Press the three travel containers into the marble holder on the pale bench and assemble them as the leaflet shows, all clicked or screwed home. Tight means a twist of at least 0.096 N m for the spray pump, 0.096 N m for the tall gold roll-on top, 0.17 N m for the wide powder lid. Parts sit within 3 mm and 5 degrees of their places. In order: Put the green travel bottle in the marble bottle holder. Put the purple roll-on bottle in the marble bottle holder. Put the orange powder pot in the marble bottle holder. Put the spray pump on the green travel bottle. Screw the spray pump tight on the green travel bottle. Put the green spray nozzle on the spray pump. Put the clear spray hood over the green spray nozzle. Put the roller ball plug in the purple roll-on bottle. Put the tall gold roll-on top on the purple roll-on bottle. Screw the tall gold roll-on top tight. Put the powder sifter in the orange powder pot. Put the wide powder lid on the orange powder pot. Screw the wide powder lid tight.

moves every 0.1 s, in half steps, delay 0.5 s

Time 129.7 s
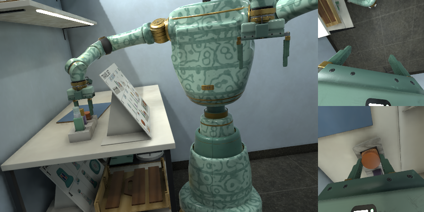C516 R405580519500600500599500489050e427506585 L573532432500600500591500459110e643481453

R500498500500492500500
R500498500500470500500
R500500502500446500500
R502500502500422500500
R502500502500404500500
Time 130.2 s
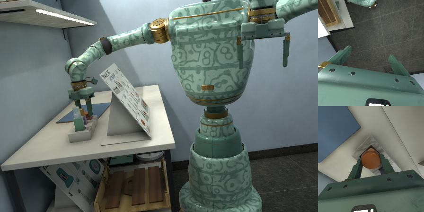C516 R405580519500600500591500458050e427506585 L573532432500600500591500459110e643481453

R500500500500396500500
R500498500500394500500
R500498500500394500500
R500500502500394500500
R502500502500394500500e498492498
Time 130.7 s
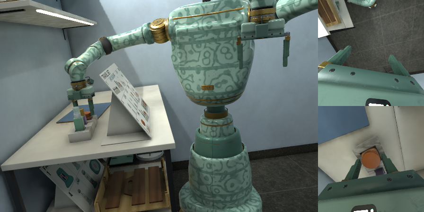C516 R404580519500600500600500495060e427506585 L573532432500600500591500459110e643481453

R502498500500394500500
R500498500500394500500
R500500502500394498500
R500500500500394498500
R500498500500394500500
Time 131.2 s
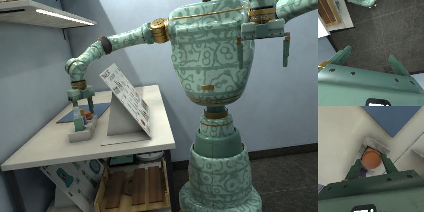C516 R404580519500600500559500581060e426505585 L573532432500600500591500459110e643481453

R500498500500394500500
R502500502500394500500
R502500502500396500500
R500498500500396500500
R500498500500394498500
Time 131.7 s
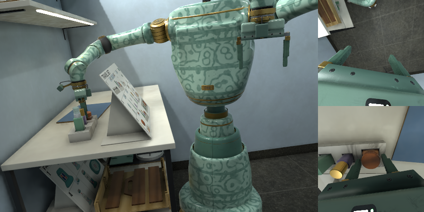C516 R404580519500600500463500593060e426504585 L573532432500600500591500459110e643481453

R500500500500394498500
R500500500498394498500e498494496
R500500500498394500500
R500498502500394500500
R502498502500394500500
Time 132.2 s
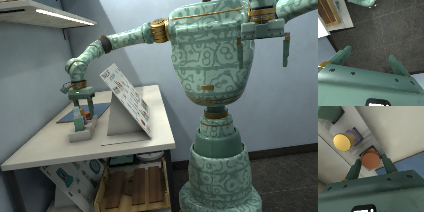C516 R405580519500600500402500520060e426504585 L573532432500600500591500459110e643481453

R500498500500394500500
R500500500500398498500
R502500500500418498500
R502500500500440500500
R500498502500466500500
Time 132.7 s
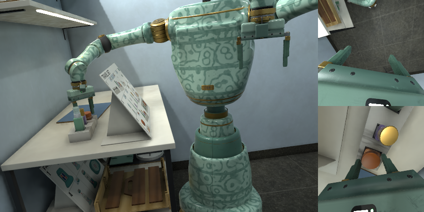C516 R404580519500600500431500428060e426503585 L573532432500600500591500459110e643481453

R500498502500486500460
R500500500500498500460
R500500500500502500460
R500500500500504500490
R500500500500510500490
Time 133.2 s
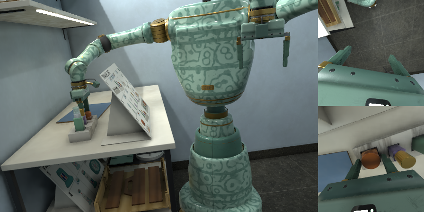C516 R405580519500600500506500400060e426503584 L573532432500600500591500459110e643481453

R500500500500530500490
R500500500500552500500
R500500500500576500500
R500500500500594502500
R500500500500602502500
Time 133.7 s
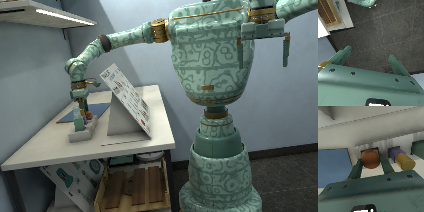C516 R404580519500600500511500401050e426503584 L573532432500600500591500459110e643481453

R500500500500604500500e500496500
R500500500500604502500
R500500500500602502500
R500500500500602500500
R500500500500604502500
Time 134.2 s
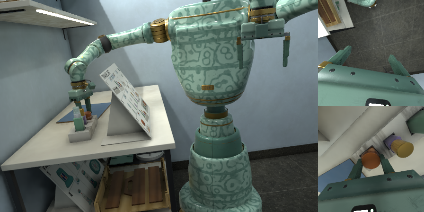C516 R405580519500600500456500410050e426503585 L573532432500600500591500459110e643481453

R500500500500604502500
R500500500500604502500
R500500500502604502500
R500500500502602502500
R500500500502602502500
